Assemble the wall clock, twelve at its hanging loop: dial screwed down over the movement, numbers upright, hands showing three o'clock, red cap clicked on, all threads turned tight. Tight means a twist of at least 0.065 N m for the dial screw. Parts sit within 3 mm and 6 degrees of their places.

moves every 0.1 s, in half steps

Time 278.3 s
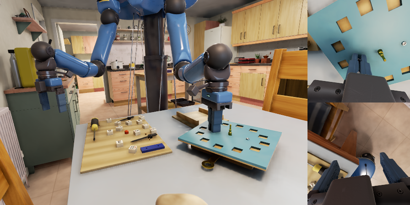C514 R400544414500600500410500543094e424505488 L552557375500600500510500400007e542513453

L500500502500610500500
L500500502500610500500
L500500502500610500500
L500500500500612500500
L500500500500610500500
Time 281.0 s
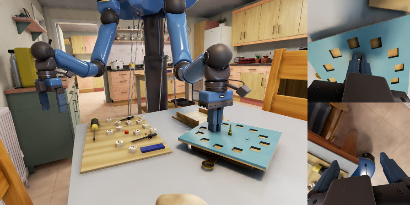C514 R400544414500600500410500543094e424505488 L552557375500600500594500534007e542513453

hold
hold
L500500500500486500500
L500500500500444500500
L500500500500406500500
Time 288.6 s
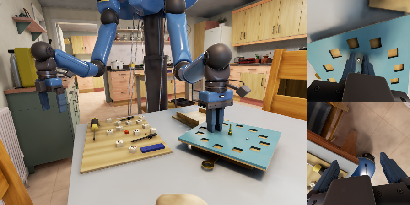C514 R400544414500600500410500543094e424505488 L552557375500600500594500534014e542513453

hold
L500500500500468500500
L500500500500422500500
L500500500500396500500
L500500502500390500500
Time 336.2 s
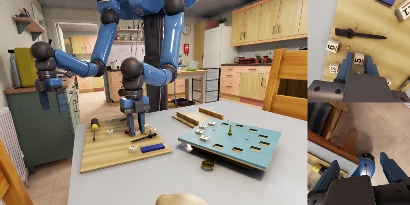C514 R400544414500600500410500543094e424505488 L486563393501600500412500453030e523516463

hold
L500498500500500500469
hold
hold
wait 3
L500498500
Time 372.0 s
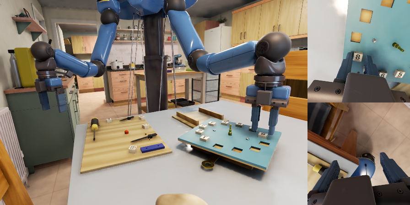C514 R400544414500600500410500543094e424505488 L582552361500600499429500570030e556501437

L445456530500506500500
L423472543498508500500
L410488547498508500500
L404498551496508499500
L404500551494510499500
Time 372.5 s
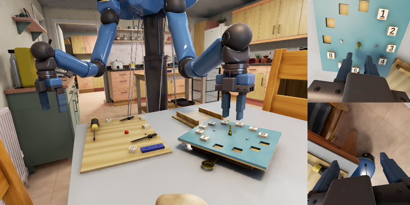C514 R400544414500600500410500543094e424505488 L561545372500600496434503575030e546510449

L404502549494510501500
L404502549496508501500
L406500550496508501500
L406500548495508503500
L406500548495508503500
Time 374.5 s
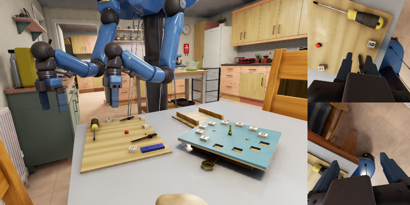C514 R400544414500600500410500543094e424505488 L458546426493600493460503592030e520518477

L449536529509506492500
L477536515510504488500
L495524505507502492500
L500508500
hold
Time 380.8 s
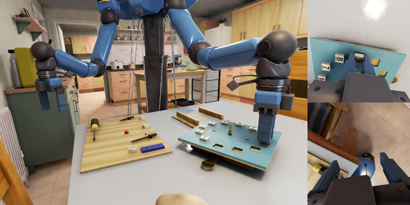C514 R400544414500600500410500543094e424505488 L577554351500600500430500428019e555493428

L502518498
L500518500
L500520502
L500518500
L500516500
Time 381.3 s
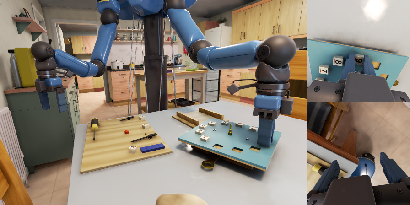C514 R400544415500600500410500543094e424505488 L577556350501600499430500428019e555492427

hold
hold
L500508500
L500502500500500500511
L500500500
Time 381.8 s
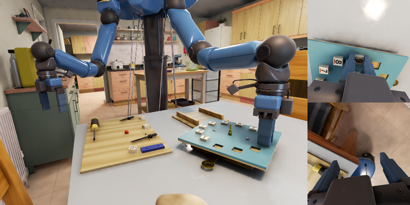C514 R400544415500600500410500543094e424505488 L577556350501600499430500428019e555493427

hold
hold
L500494502
L498476502
L493458506
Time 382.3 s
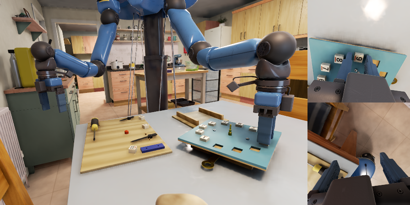C514 R400544414500600500410500543094e424505488 L577553351501600499430500428030e555493428

L476452521500502500500
L456456544
L437472560
L425488571498502498500
L421498574496502499500
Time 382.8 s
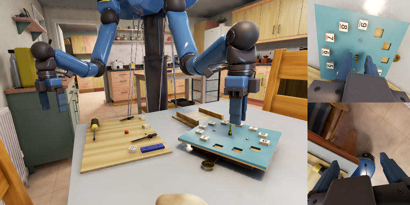C514 R400544414500600500410500543094e424505488 L564545362501600498429500429030e547505440

L423500573494500499500
L423500573494500501500
L421502574494502501500
L421502572494502501500
L421500572494500501500
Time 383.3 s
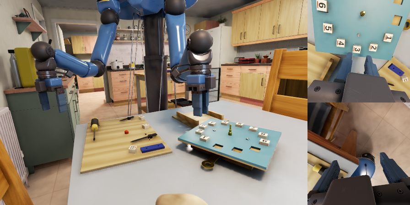C514 R400544414500600500410500543094e424505488 L541545384501600491429495430030e538516461

L421500572495500503500
L423500573495502503500
L423500573495502505500
L421502574497502505500
L421502572499502504500
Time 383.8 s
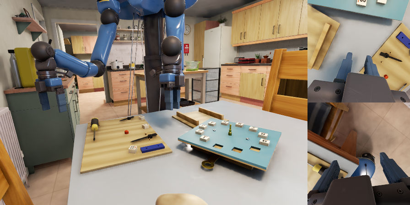C514 R400544414500600500410500543094e424505488 L519545404499599486428489431030e535521481

L421500572499500506500
L419500574501500506500
L419500574501502506500
L421502574503502505500
L423508571505502505500
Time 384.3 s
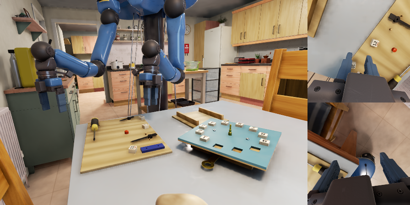C514 R400544414500600500410500543094e424505488 L500545422495599486428487432030e538521493

L432528565509502502500
L444546555512502500500
L467552536517500492500
L488546519518500488500
L497526507511500492500
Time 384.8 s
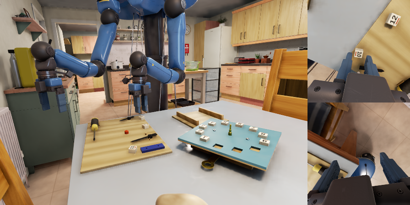C514 R400544414500600500410500543094e424505488 L488556434500600498427498431030e539521493

hold
hold
hold
L500514500502502500500
L500528500
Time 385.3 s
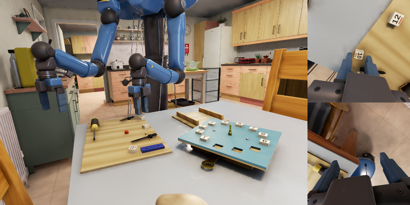C514 R400544415500600500410500543094e424505488 L488558434501600500427501432030e538521492

L500530500500502500500
L502526500
L502514500
L500504500
hold
L500500500500500500469
hold
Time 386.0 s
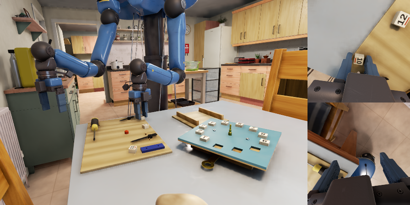C514 R400544414500600500410500543094e424505488 L488563434501600500426501432030e539521493

hold
L500498502
hold
hold
L500486498496500503500
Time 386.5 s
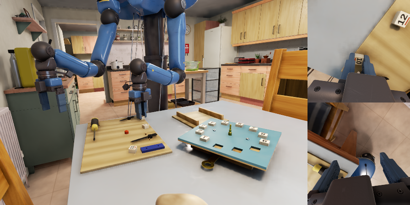C514 R400544414500600500410500543094e424505488 L488563434501600500426501432019e539521493

L499464496491500508500
L509444484489500508500
L526436466491498506500
L544446446493498504500
L561470428494498499500
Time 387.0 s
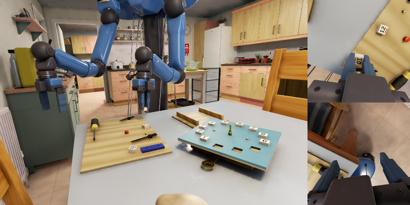C514 R400544415500600500410500543094e424505488 L494550427495600492427491432019e539521493

L571488418
L573498417497498496500
L573500417499498494500
L573500417
L575500417501500496500
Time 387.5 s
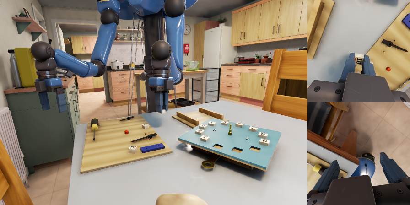C514 R400544414500600500410500543094e424505488 L513548405497600491428492431019e535521482

L573500417503498495500
L573500417503498495500
L573502417504498497500
L573502417504498497500
L573500417505500497500
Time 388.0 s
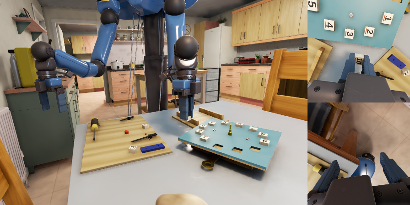C514 R400544414500600500410500543094e424505488 L533549383500600495429496430019e536516461

L573498417506500499500
L573498417506498499500
L571500420
L571500420502498500500
L571500420
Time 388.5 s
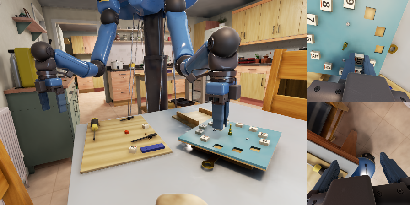C514 R400544414500600500410500543094e424505488 L553549360501600500430500429019e543504439

L569502420
L557508431
L539516451
L521516473
L508508490
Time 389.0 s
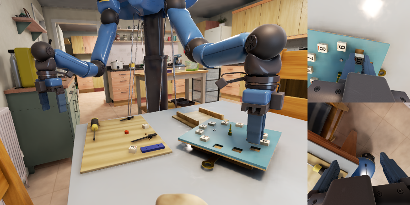C514 R400544414500600500410500543094e424505488 L566551345500600500430500429019e551490423

hold
hold
L498500500
hold
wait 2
L498498500
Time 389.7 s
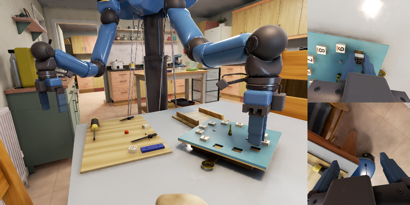C514 R400544414500600500410500543094e424505488 L567552345501600500430500429019e551490423

hold
hold
L500500500
L500502500
L500510500500498500500
L502520500
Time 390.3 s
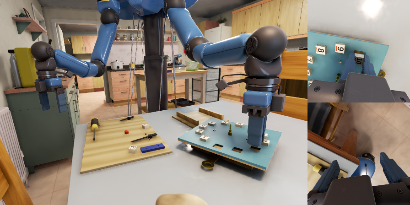C514 R400544414500600500410500543094e424505488 L567553344501600500430500428019e551489423

L502522500
L500518500
L500518502
L500524502
L500522500
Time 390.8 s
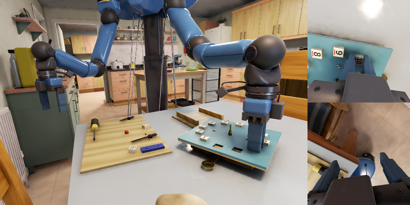C514 R400544415500600500410500543094e424505488 L567557345501600499430500428019e551488422

hold
hold
L500510500
L500504500502500500511
hold
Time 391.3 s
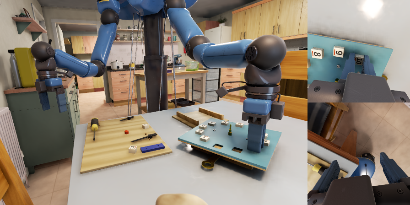C514 R400544415500600500410500543094e424505488 L567557345501600500430500428019e551489422

L498502500500500500500
hold
L500498498
L498480498500498500500
L488462502500496500500
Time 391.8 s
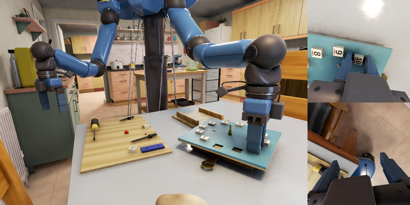C514 R400544414500600500410500543094e424505488 L567555344501600500431500428030e551489422

L461460510500492500500
L430470517500486500500
L408482521500482500500
L397494524500480500500
L393500524500480500500
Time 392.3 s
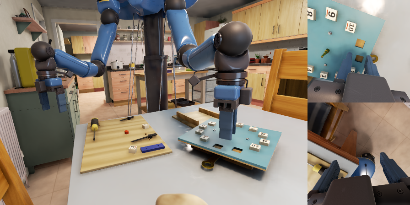C514 R400544414500600500410500543094e424505488 L547549349501600500441500419030e541496428

L393500524500480500500
L395498524502480500500
L394500522500480502500
L392500522500480502500
L393500524500482500500
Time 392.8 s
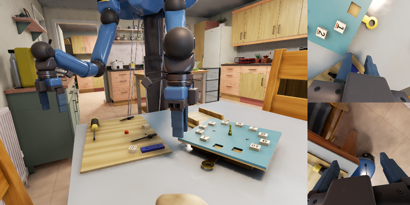C514 R400544414500600500410500543094e424505488 L518549355501600500458501409030e529500434

L393498524500482500500
L395502524500480502500
L398514521500480502500
L410526519500482500500
L440536515500486500500
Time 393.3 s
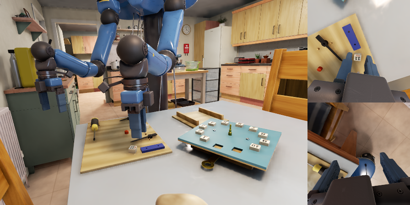C514 R400544414500600500410500543094e424505488 L490552361501600500474501403030e517500436

L471538508500490502500
L493526504
L500508500
hold
hold
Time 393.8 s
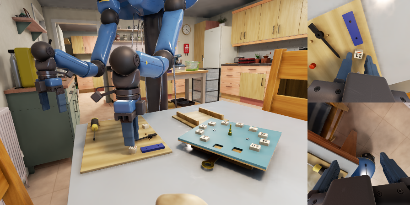C514 R400544414500600500410500543094e424505488 L486557362501600501479501402030e515499436

hold
hold
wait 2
L502498502
hold
hold
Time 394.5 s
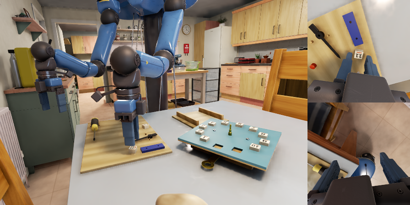C514 R400544414500600500410500543094e424505488 L486557362501600501479501402030e515500436

hold
L500514500
L498526500
L498528500
L500524500
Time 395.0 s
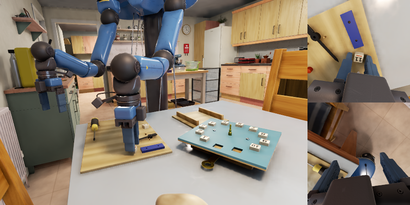C514 R400544414500600500410500543094e424505488 L486562362501600501479501402030e515499436

L500514502
hold
hold
L500500500500500500469
hold
hold
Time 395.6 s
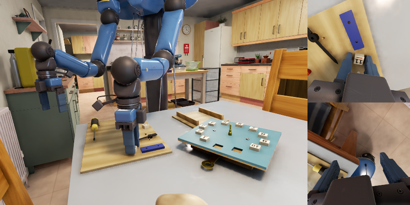C514 R400544414500600500410500543094e424505488 L486564362501600501479501402030e515499436

hold
hold
hold
L502496500
L502480500500496500500
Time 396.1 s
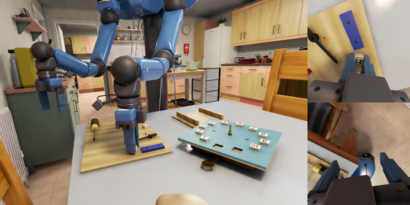C514 R400544414500600500410500543094e424505488 L486563362501600501479501402019e515499436

L504460499500492500500
L518444496500484500500
L537438492500474500500
L560452485500468500500
L581472479500464498500
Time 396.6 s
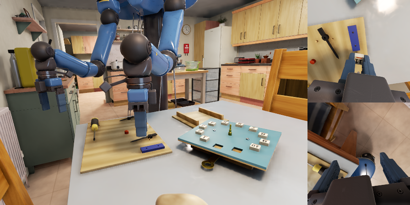C514 R400544415500600500410500543094e424505488 L496549360500600500501500400019e519500436

L593488477502464498500
L595496476502464500500
L595500476500464500500
L593500477498466500500
L593498477498466498500
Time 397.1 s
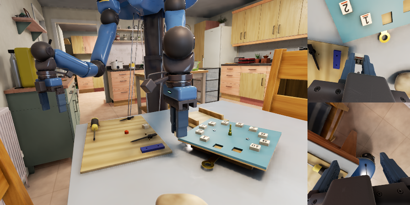C514 R400544414500600500410500543094e424505488 L522549353500600501534501406019e530499432

L593498477500464498500
L595500476500464500500
L593500477500464500500
L591502477500466500500
L585504478500468498500
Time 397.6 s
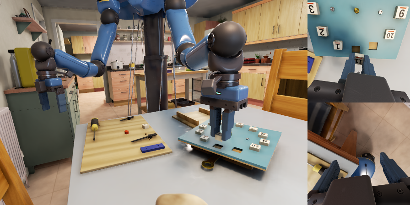C514 R400544414500600500410500543094e424505488 L548549346500600501563501423019e541494426

L564510485500474498500
L539514490500482500500
L518510496
hold
L500500500498500498500
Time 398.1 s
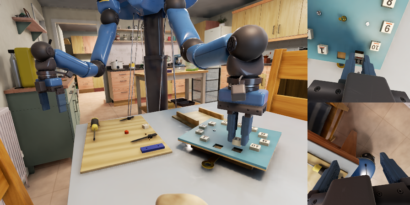C514 R400544414500600500410500543094e424505488 L555552345500600501572501430019e546491423

hold
L500498500500500500500
hold
L500502500
L498510500
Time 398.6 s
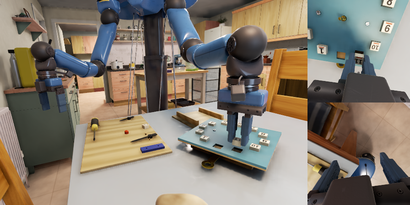C514 R400544414500600500410500543094e424505488 L555552345500600501572500430019e545491423

L498518498
L500522498
L500520498
L500518500
L500518500
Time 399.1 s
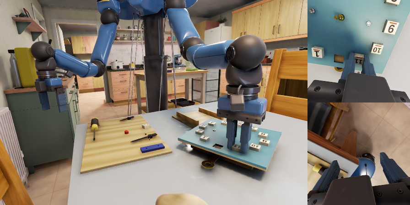C514 R400544415500600500410500543094e424505488 L555557344500600501572500430019e545490422

L500516502
L500514500
hold
hold
L500508500
L500502500500500500511
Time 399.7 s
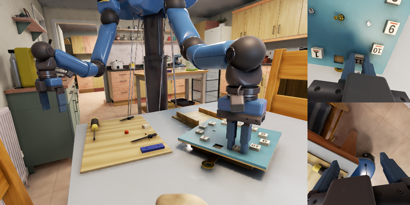C514 R400544415500600500410500543094e424505488 L555557344500600501572500430019e546490422

L500500500
hold
hold
L498496502
L498480502
